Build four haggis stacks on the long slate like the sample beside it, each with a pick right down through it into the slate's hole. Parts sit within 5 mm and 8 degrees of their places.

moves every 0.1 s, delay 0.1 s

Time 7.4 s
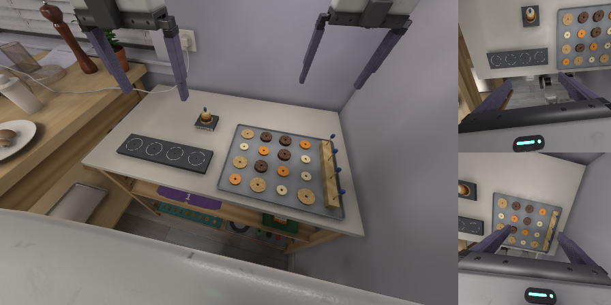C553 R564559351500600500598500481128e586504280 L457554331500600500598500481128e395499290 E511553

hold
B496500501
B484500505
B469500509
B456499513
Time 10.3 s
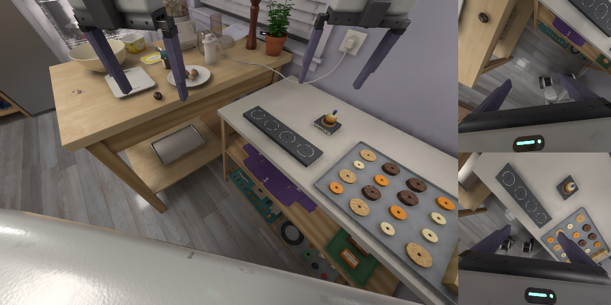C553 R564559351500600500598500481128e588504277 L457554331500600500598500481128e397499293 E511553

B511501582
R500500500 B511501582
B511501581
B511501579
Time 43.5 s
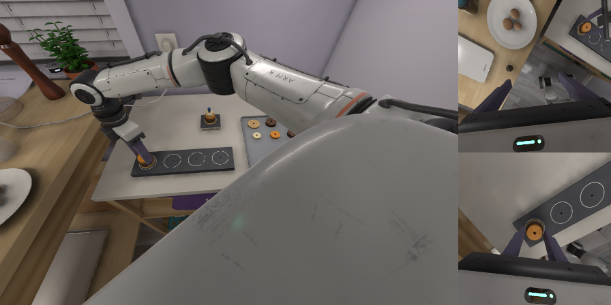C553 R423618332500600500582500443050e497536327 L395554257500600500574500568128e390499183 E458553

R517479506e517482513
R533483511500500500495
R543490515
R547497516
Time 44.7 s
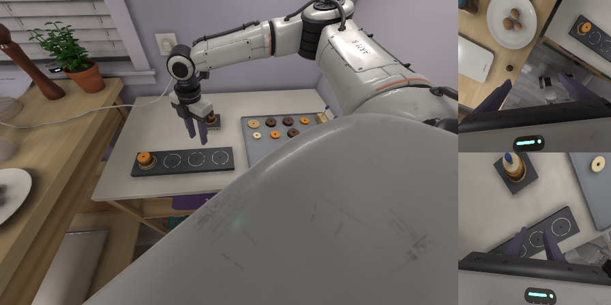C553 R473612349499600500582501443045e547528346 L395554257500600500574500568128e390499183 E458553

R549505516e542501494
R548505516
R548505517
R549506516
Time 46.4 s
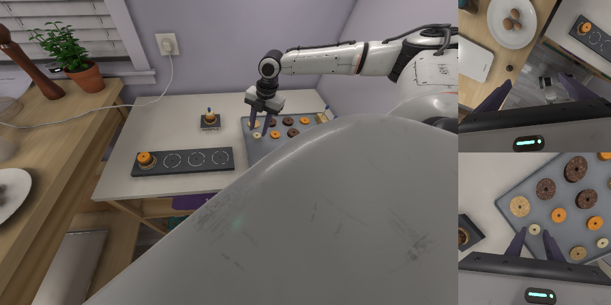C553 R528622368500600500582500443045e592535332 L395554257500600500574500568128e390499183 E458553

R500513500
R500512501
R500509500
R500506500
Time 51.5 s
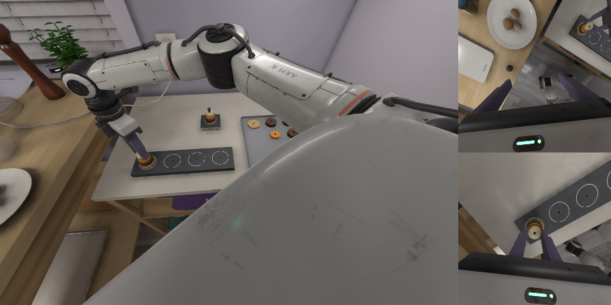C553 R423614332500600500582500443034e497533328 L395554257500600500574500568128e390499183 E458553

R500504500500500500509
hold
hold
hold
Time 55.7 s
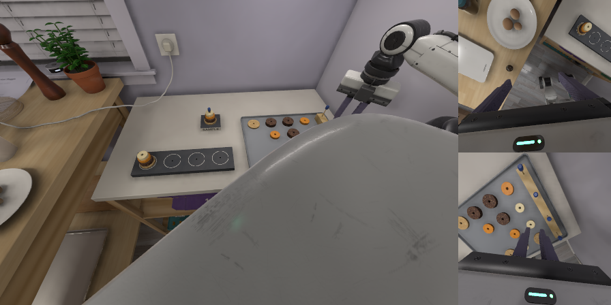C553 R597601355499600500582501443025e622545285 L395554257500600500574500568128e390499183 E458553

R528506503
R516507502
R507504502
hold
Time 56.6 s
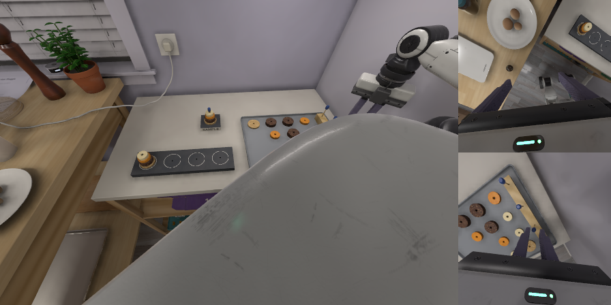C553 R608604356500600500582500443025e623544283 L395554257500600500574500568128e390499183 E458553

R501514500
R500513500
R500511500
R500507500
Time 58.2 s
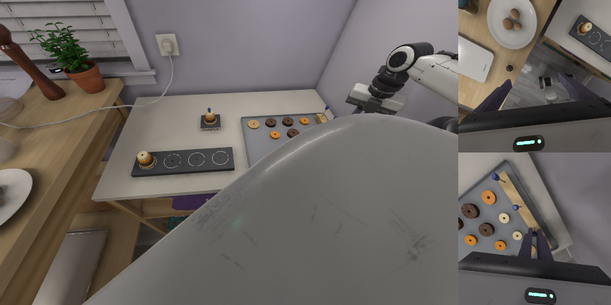C553 R608612356500600500582500443011e623546282 L395555257500600500574500568128e390499183 E458553

R493469499
R484465497
R469472495e500488507
R456483493e500484508
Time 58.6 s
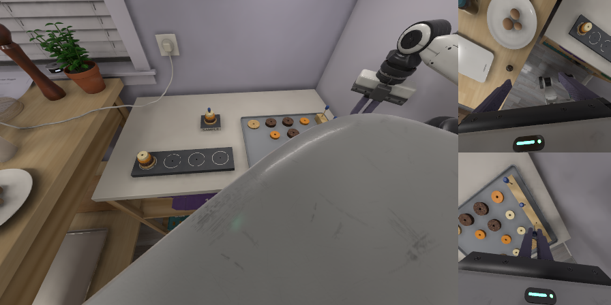C553 R605599355500600501582500443012e623544283 L395555257500600500574500568128e390499183 E458553

R449492491e499483511
R447496491e497490515
R448498491e494498521
R448498492e493500524
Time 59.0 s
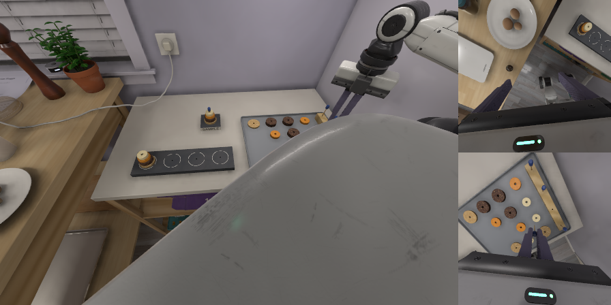C553 R583594352501600500582499443012e622537288 L395554257500600500574500568128e390499183 E458553

R448499491e491499527
R448499491e488498531
R448499492e484498535
R448499491
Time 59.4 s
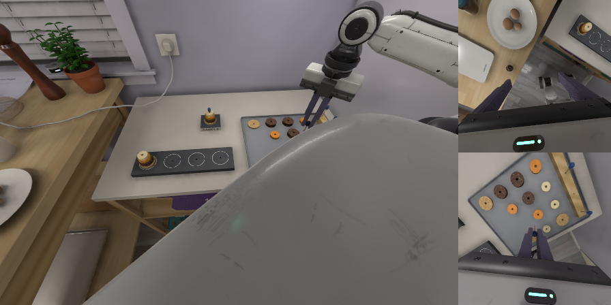C553 R560593348501600500582500443012e618537301 L395554257500600500574500568128e390499183 E458553

R448498491
R448498492
R448499492
R448499491
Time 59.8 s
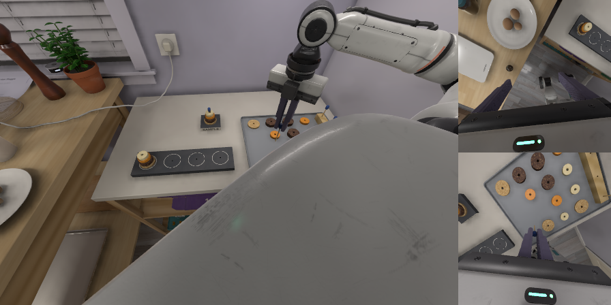C553 R537592344501600500582500443012e607535319 L395554257500600500574500568128e390499183 E458553

R448498491
R448498491e455495532
R448498492e453492528
R448499492
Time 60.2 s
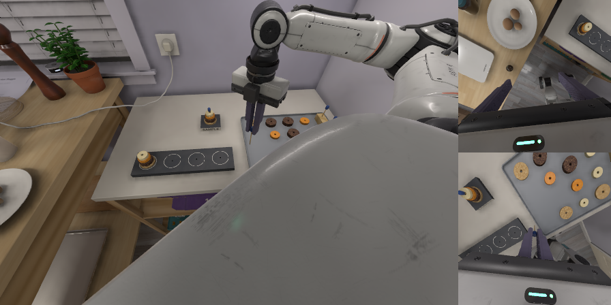C553 R514592339501600500582499443012e588534335 L395555257500600500574500568128e390499183 E458553

R448499491
R448498491
R448498492
R448499492
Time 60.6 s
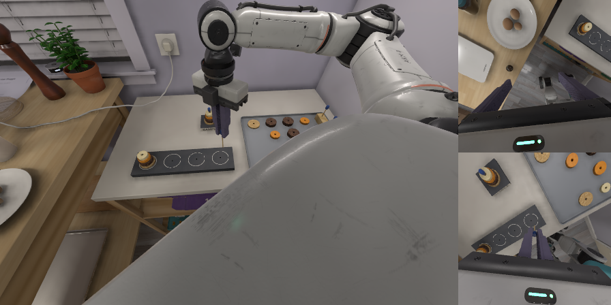C553 R490591335501600500582499443012e564531344 L395554257500600500574500568128e390499183 E458553

R448499491
R449498491e450494499
R449498492
R448498492
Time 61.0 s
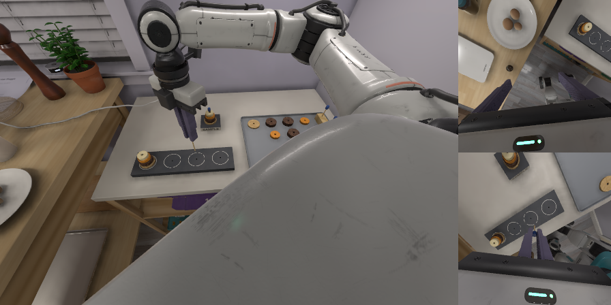C553 R467591331501600500582499443012e540530346 L395554257500600500574500568128e390499183 E458553

R448499491
R449499492
R454499493
R461500494
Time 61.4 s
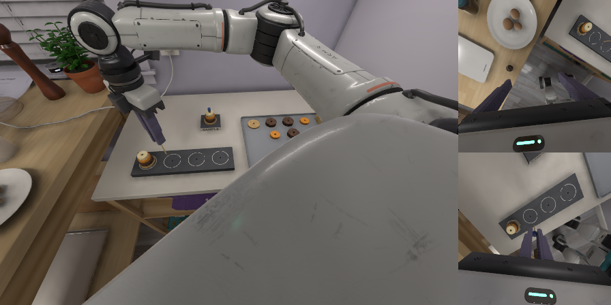C553 R444590327501600500582499443012e517529340 L395554257500600500574500568128e390499183 E458553

R471501496
R481501498
R491501500
hold
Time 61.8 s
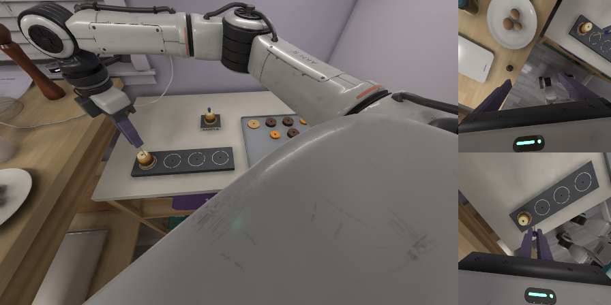C553 R431590325500600500582500443012e505529334 L395554257500600500574500568128e390499183 E458553

R500500500
hold
hold
R494500507
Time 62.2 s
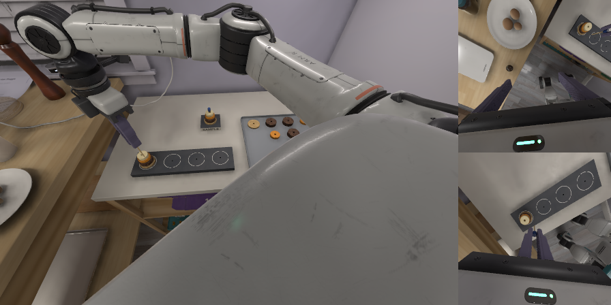C553 R430590325500600500582500443012e505530333 L395554257500600500574500568128e390499183 E458553

R487501514499500500500e489497492
R484504516
R485506515
R491508509
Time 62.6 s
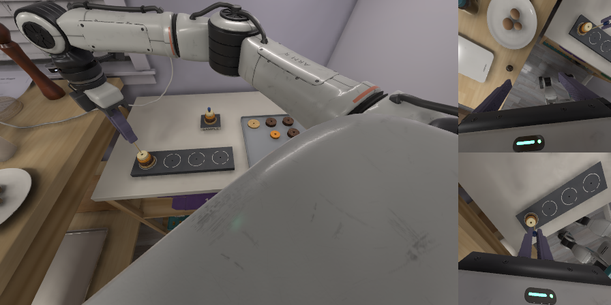C553 R425591330500600499582499443012e500529330 L395554257500600500574500568128e390499183 E458553

R496509504
R499509501
R500510500
R500512500
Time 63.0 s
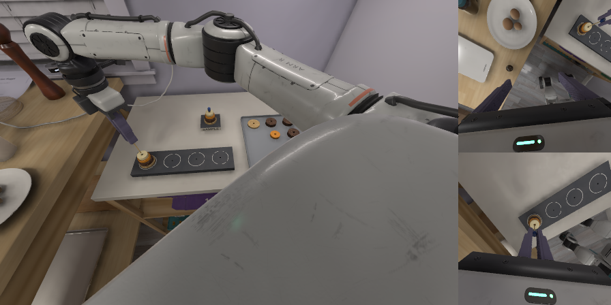C553 R423595332500600499582500443012e498531329 L395554257500600500574500568128e390499183 E458553

R500514500
R500517500
R500519500
R500518500
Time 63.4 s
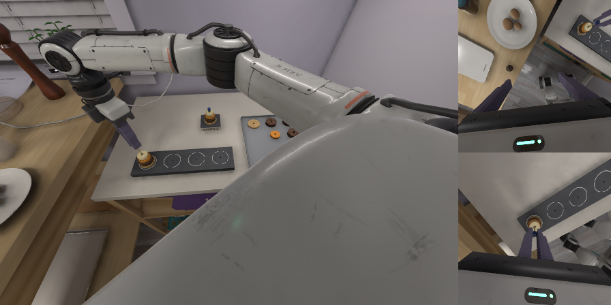C553 R423602332500600499582500443012e498534329 L395554257500600500574500568128e390499183 E458553

R500516500
R500512500
R500509500
R500508500
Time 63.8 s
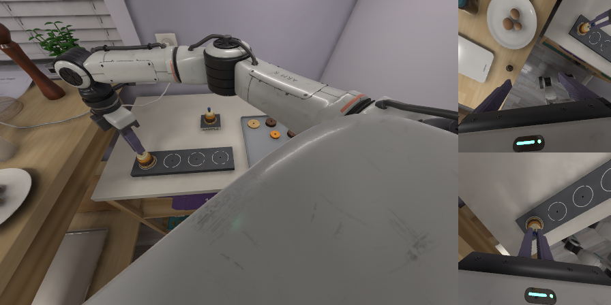C553 R423608332500600499582500443012e498538329 L395554257500600500574500568128e390499183 E458553

R500508500
R500508500
R500508500
hold
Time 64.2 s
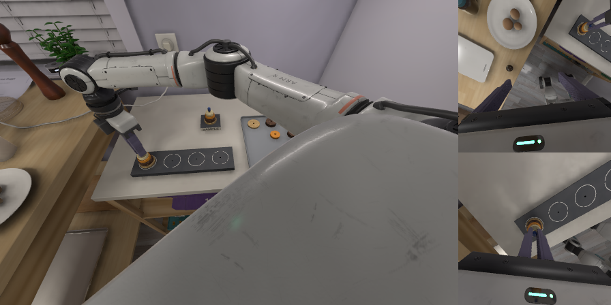C553 R423611332500600499582500443012e498540329 L395554257500600500574500568128e390499183 E458553

R500503500
hold
hold
R500501500
R500499500500500500513
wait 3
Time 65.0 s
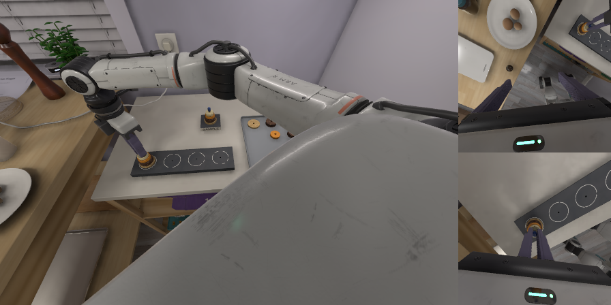C553 R423612332500600499582500443017e498540329 L395554257500600500574500568128e390499183 E458553

hold
hold
R500489500e501490501
R503478502
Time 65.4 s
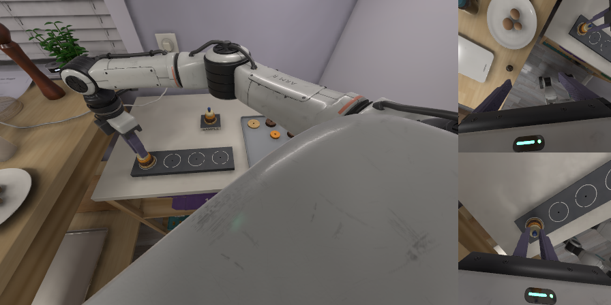C553 R423611332500600499582500443025e498540329 L395554257500600500574500568128e390499183 E458553

R516475508
R530480515500500500540
R541491522499500500540
R546500525499500499540
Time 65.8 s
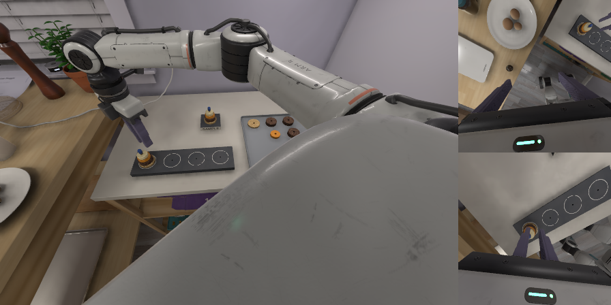C553 R432601337499600500582501443025e505534334 L395553257500600500574500568128e390499183 E458553

R548506525500500499540e546502520
R548508525500500500540e547501517
R548509525500500500527e546501513
R548510524
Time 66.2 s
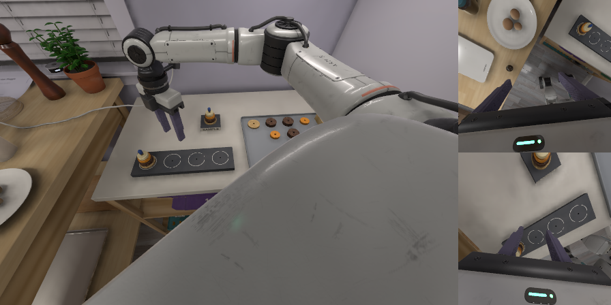C553 R453604348499600500582501443065e526535343 L395554257500600500574500568128e390499183 E458553

R548509524
R548509525
R547508525
R547508525
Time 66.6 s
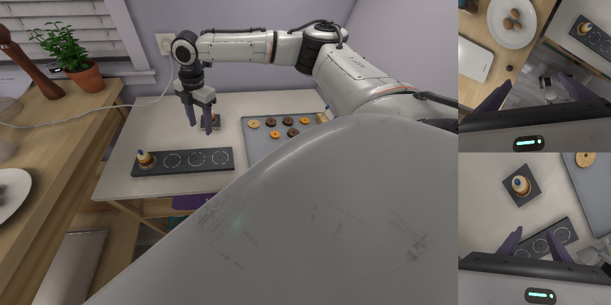C553 R475608359499600500582501443066e547537346 L395554257500600500574500568128e390499183 E458553

R547509525500500499500e535499496
R548509525
R548508525
R547509525
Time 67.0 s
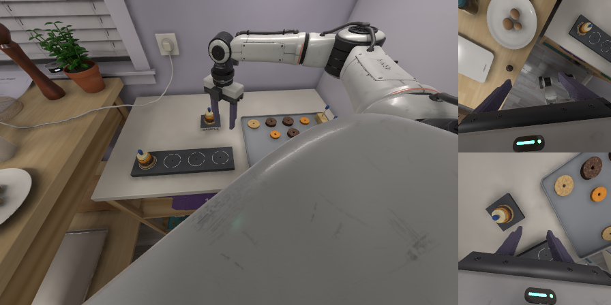C553 R496612371500600500582500443066e564538344 L395554257500600500574500568128e390499183 E458553

R547510525
R547510524
R542511522
R536511519
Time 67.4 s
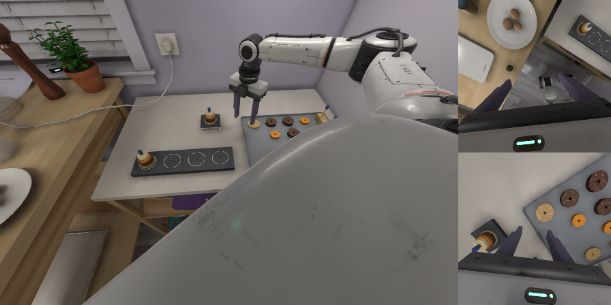C553 R517617382500600499582500443066e577539340 L395554257500600500574500568128e390499183 E458553

R525511513
R515510508
R506506504
hold
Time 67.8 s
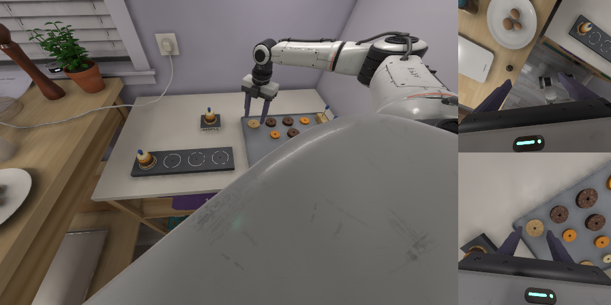C553 R527621387500600499582500443066e582540338 L395554257500600500574500568128e390499183 E458553

R500500500
hold
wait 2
R500506500
R500512500
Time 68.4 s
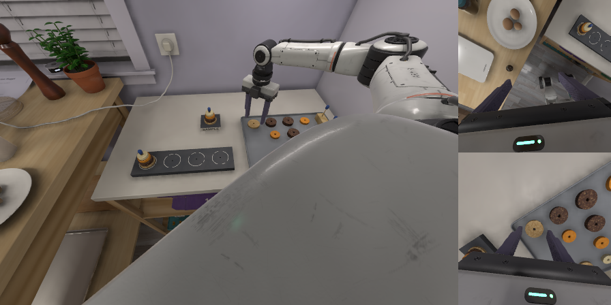C553 R527621387500600500582500443066e582540338 L395554257500600500574500568128e390499183 E458553

R500515500e499500500
R500513499
R500510500
R500507500
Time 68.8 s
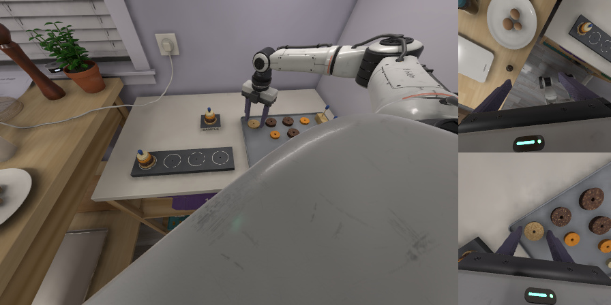C553 R527627387500600500582500443066e581541338 L395554257500600500574500568128e390499183 E458553

R500503500
R500501500
R500500500500500500486
hold
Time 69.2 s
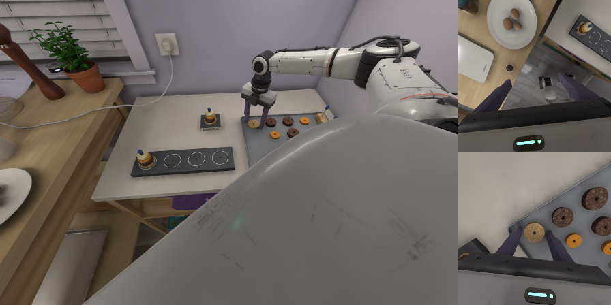C553 R527629387500600500582500443066e580541339 L395554257500600500574500568128e390499183 E458553

hold
hold
hold
hold
R500490500
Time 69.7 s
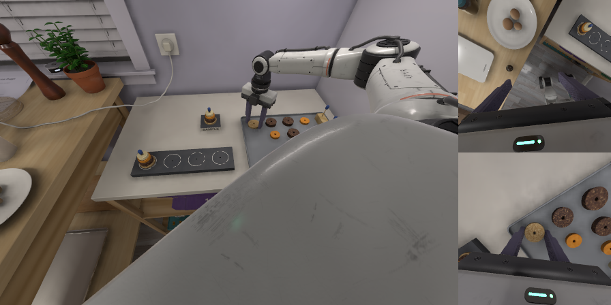C553 R527629387500600500582500443054e580541339 L395554257500600500574500568128e390499183 E458553

R498481499
R488476492
R476477484
R466483478
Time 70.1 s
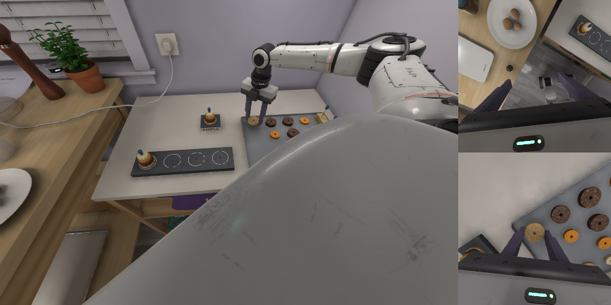C553 R524622385500600500582500443053e581540338 L395554257500600500574500568128e390499183 E458553

R460491474
R457497473e479497509
R457499473
R457499473
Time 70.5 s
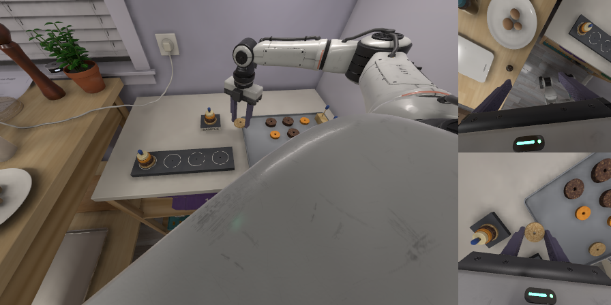C553 R508617374500600500582500443053e574539341 L395554257500600500574500568128e390499183 E458553

R458500472
R458500472
R457500472
R457500473
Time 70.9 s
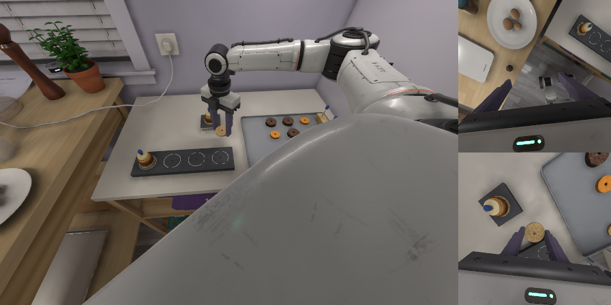C553 R489617362500600500582500443053e561540345 L395554257500600500574500568128e390499183 E458553

R458500473e463499503
R458500472
R457500473
R457501473
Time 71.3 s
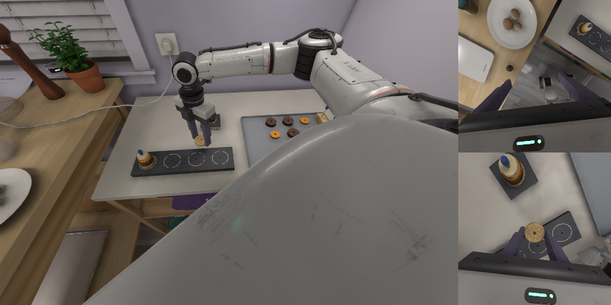C553 R470617349500600500582500443053e544540346 L395554257500600500574500568128e390499183 E458553

R459501474
R463503476
R469505480e470500492
R479506486e478501493
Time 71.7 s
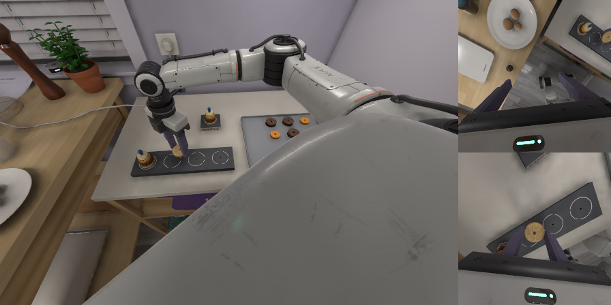C553 R452618338501600500582499443053e526543343 L395554257500600500574500568128e390499183 E458553

R487506492e487504495
R494505496
hold
hold
